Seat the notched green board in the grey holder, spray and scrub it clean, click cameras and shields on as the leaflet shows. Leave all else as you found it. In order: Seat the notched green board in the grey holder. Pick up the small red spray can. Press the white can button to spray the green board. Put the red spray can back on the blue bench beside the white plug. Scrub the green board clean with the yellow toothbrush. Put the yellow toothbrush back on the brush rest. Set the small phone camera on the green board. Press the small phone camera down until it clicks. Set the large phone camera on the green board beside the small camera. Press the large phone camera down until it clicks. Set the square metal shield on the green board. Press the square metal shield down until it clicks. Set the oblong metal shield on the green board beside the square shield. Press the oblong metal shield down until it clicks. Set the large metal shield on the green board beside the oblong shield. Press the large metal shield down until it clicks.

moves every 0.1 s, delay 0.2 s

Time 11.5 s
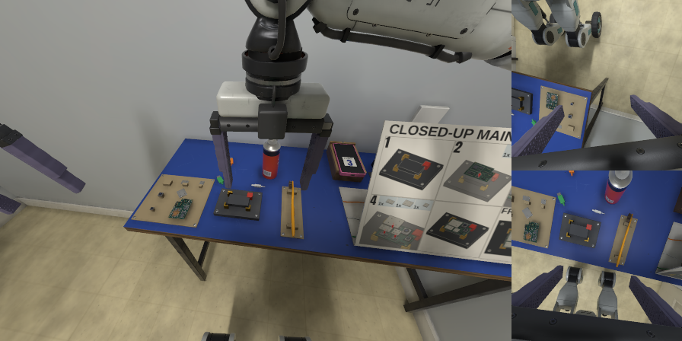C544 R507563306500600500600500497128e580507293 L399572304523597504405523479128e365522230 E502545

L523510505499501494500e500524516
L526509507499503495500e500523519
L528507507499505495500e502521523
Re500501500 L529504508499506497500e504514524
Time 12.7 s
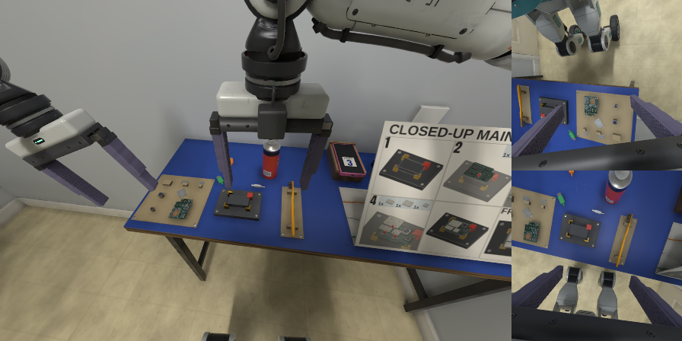C544 R507563306500600500600500497128e580507293 L433578312533594494405532496128e370539258 E502545

L513493504502505507500e511483518
L510493504502504508500e510484516
L507493503503503508500e510482513
L506493503503503507500e509483511
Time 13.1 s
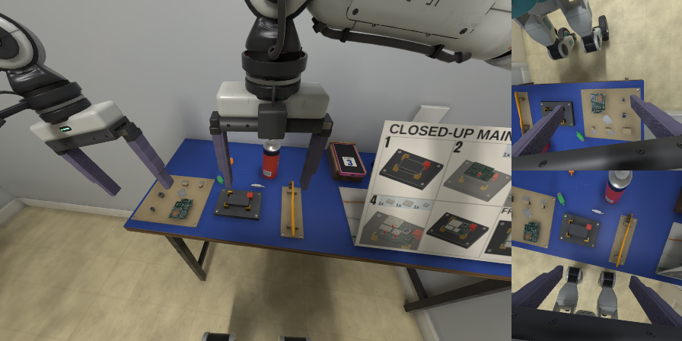C544 R507563306500600500600500497128e580507293 L440575313522597494403522506128e375532267 E502545

L504493503502503507500e508484509
L502495503502502507500e507485507
L501495502502501506500e506487505
L500495502502501505500e505488503
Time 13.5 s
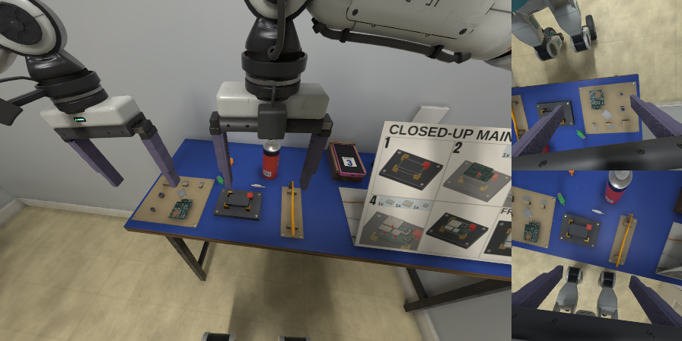C544 R507563306500600500600500497128e580507293 L443572315509600497401510511128e379525273 E502545

L500496502502501504500e504491502
Le502495501
L500499500500500501500
hold
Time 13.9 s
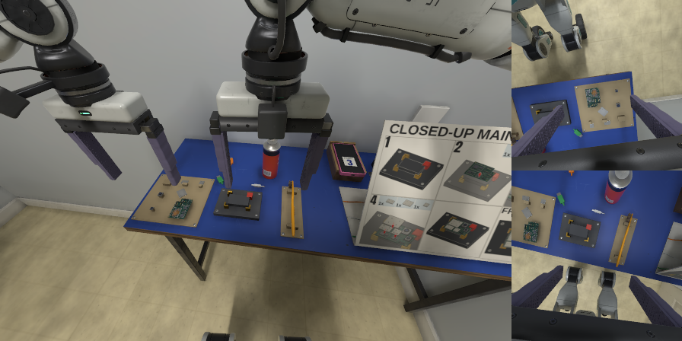C544 R507563306500600500600500497128e580507293 L443570316501600500401501513128e382520275 E502545

hold
hold
L502513503500500500460
L504528505500500500460
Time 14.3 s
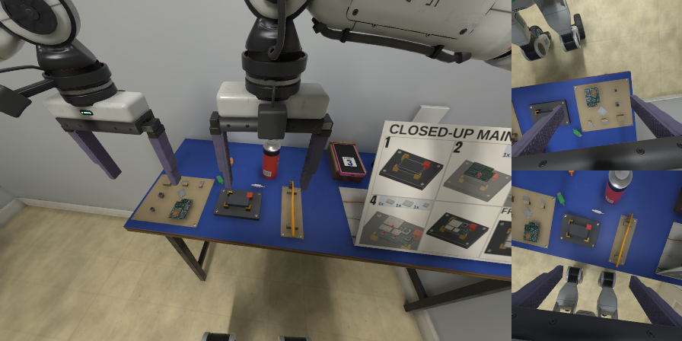C544 R507563306500600500600500497128e580507293 L443570316500600500401500513128e382519275 E502545

L506541507500500500460
L508550509
L509553510501499500500e505517509
L508550510501499500460e505514508
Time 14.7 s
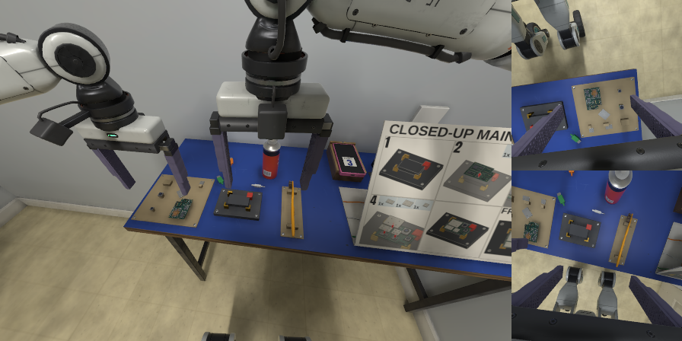C544 R507563306500600500600500497128e580507293 L445584318500600499401500513124e383524277 E502545

L506540508501500500470
L505527506
L503513503
hold
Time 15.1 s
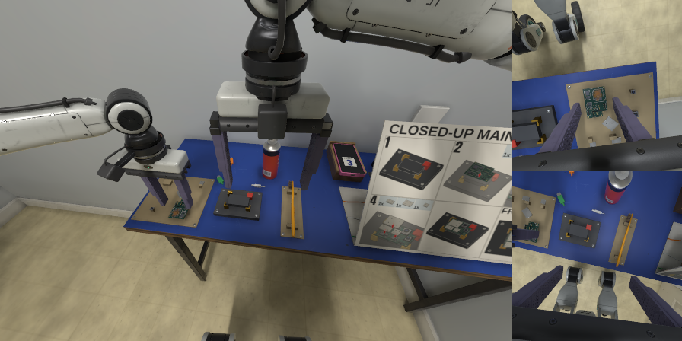C544 R507563306500600500600500497128e580507293 L448604322499600500401499512062e386531281 E502545

hold
hold
L499503500
L499507499
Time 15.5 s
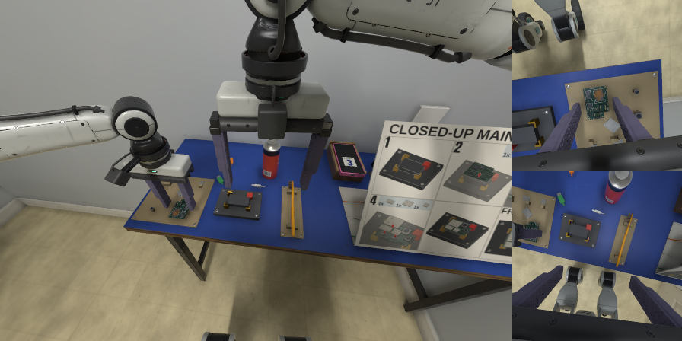C544 R507563306500600500600500497128e580507293 L449606323500600500401500512062e386532282 E502545

L499508499
L500507500
hold
L500501500
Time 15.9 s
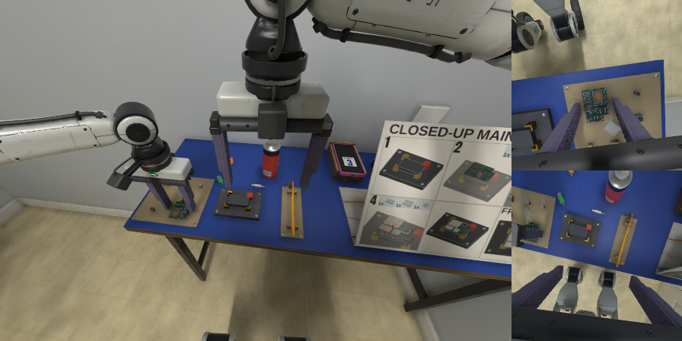C544 R507563306500600500600500497128e580507293 L448608322500600500401500512062e386533282 E502545

hold
L500500500
L500500500500501500496
hold
hold
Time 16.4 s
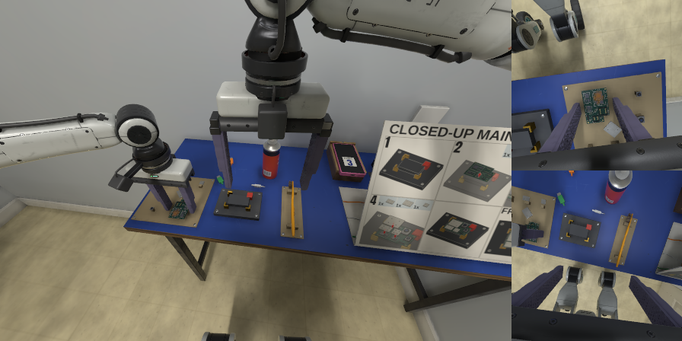C544 R507563306500600500600500497128e580507293 L449609322500600500401500512062e386534282 E502545

hold
L500500500500499500496
hold
L500500500500500500496
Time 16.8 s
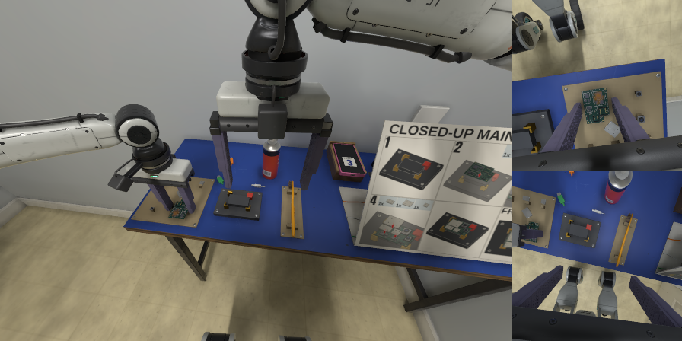C544 R507563306500600500600500497128e580507293 L449609322500600500401500513054e386534282 E502545

hold
L500500500500500500496
hold
L500500500500500500496
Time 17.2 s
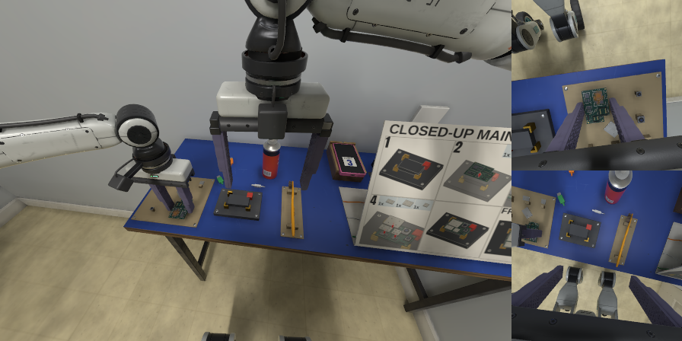C544 R507563306500600500600500497128e580507293 L449609322500600500401500512046e386534282 E502545

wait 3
L501485500
L504472501500503500500
L515476502500516500500
L526486503499529500500e519492517
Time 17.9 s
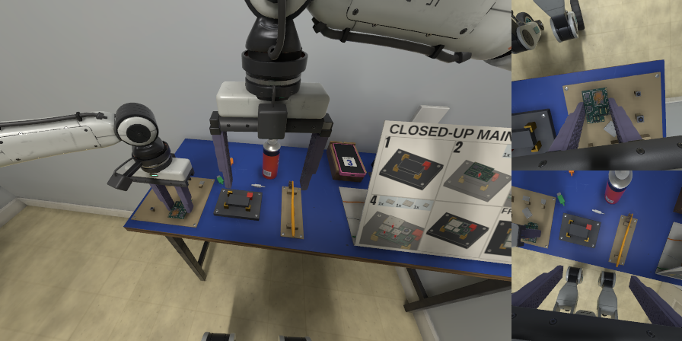C544 R507563306500600500600500497128e580507293 L449607322500600500401500512045e386533281 E502545

L534494504499538500500e523494520
L538498505500542500500e528498522
L540499505501544500500e529501521
L541499505501544499500e532501520
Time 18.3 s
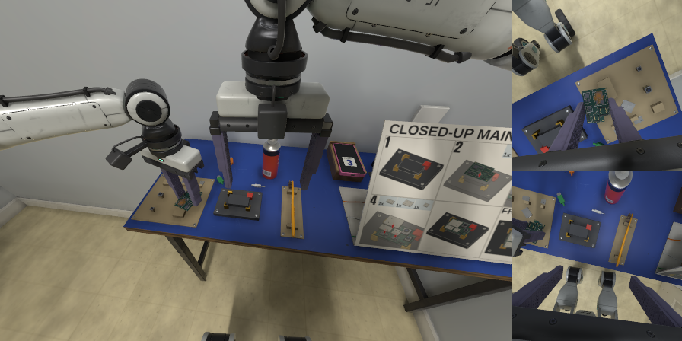C544 R507563306500600500600500497128e580507293 L459599324500600499413500550045e393529288 E502545

L540500505500544499500e533500518
L539500505500543499500e533501516
L534500504501540499500e528501512
L526503503501534500500e524501509
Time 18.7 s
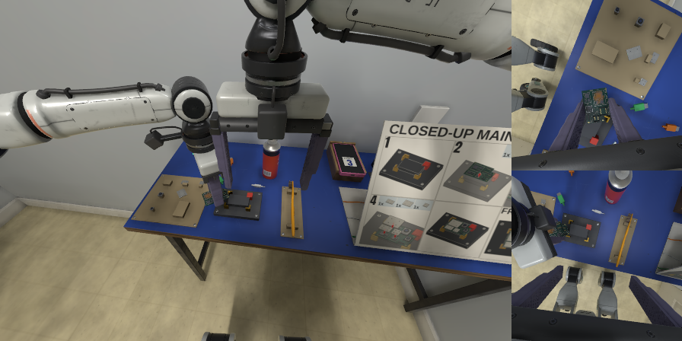C544 R507563306500600500600500497128e580507293 L477599326500600500464500593045e408529297 E502545

L517511502501520500500
L509518501
L503513501
hold
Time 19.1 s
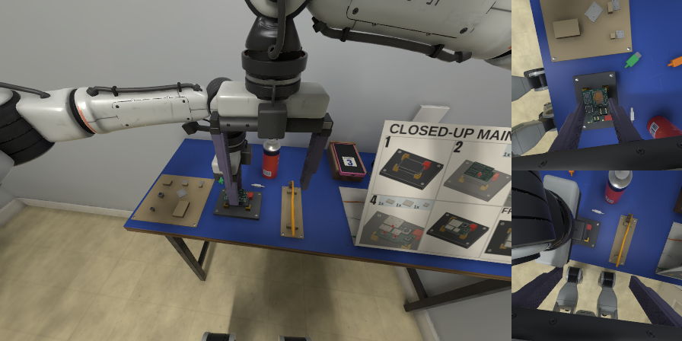C544 R507563306500600500600500497128e580507293 L489601327500600500512500599045e418530302 E502545

hold
hold
L500501499
L500503499
L500504500499500500500
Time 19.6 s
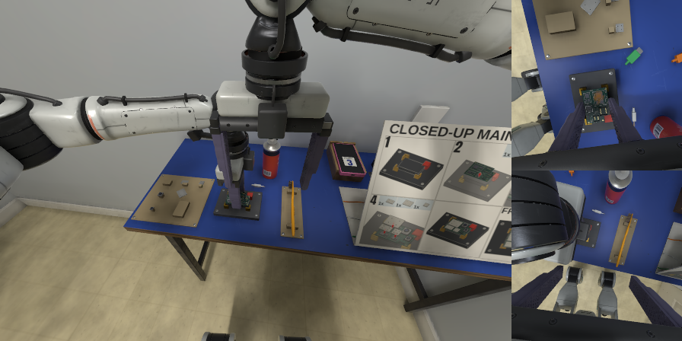C544 R507563306500600500600500497128e580507293 L490604328500600500513500599045e419532302 E502545

L500504500
L500503499
hold
L500501500
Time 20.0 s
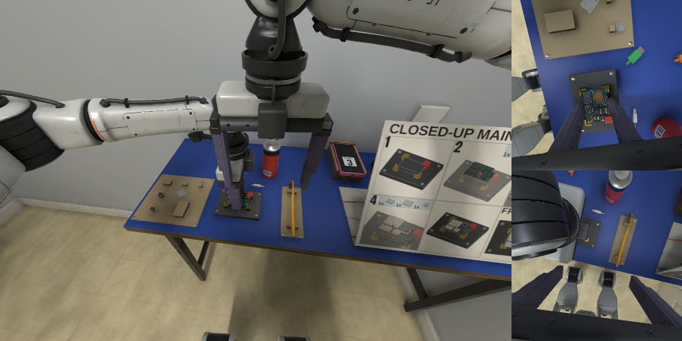C544 R507563306500600500600500497128e580507293 L490606327500600500513500599045e419533302 E502545

hold
R500500500500500500460 L500501500500500500513
R500500500500500500460
R500500500500500500460
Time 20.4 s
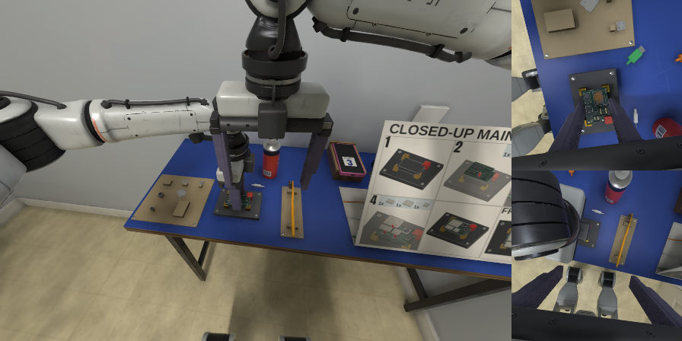C544 R507563306500600500600500497128e580507293 L490606327500600500513500599045e419533302 E502545

hold
R500500500500500500465
hold
hold
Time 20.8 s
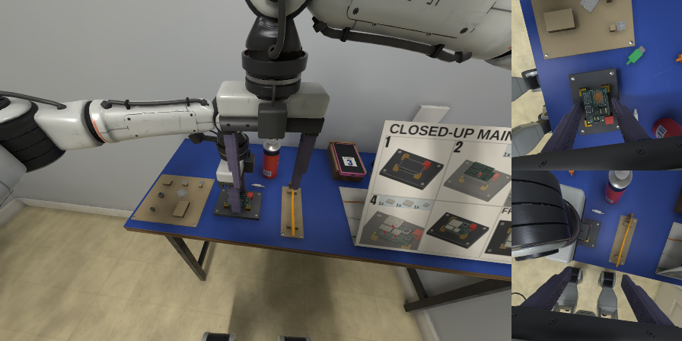C544 R507563306500600500600500497088e580507293 L490606327500600500513500599058e419533302 E502545

hold
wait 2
L500497500
L499484500
L497471500500497499500
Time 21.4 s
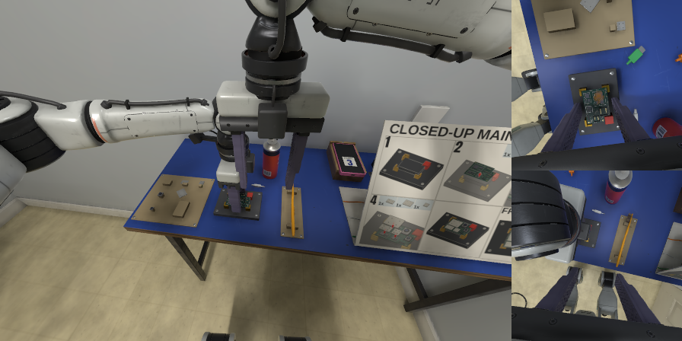C544 R507563306500600500600500497072e580507293 L490606327500600500513500599058e419533302 E502545

L494470501500485497500
R500500501500502500500 L491476502498471495500
R500500505500511500500 L488478502497462494500e479490491
R501500510500521500500 L486478502496458494500e476491489
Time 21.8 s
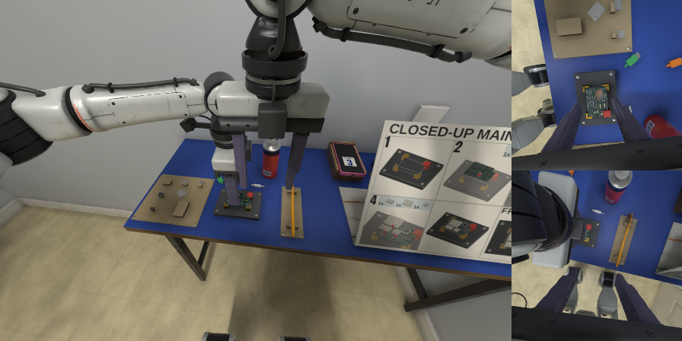C544 R507563306500600500600500497072e580507293 L489596327502600500502500600058e416529301 E502545

R502499514500531500500 L485479502494457493500e476494488
R503499517500539500500 L485479503492457493500e477493487
R503500519500543500500 L485478503491457493500
R502500519500543500500 L485478502490457494500
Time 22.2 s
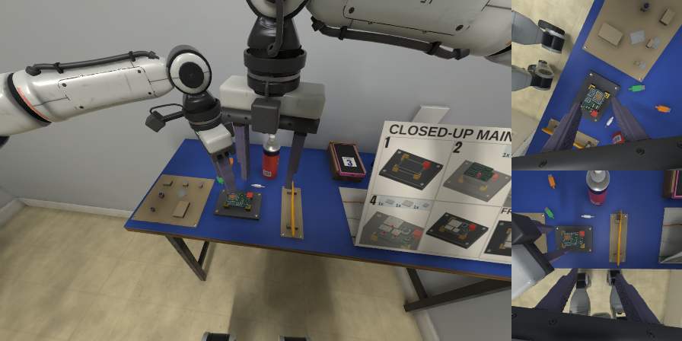C544 R507563310500600500594500467072e580506293 L483587328513599499444509582058e406526296 E502545

R502499519500543500500 L484479502489457494500
R503499519501543500500 L484479503488458494500
R503499519501543500500e495491497 L485479502486459494500e484493487
R502500520500543500500 L485479502485459495500e486492487
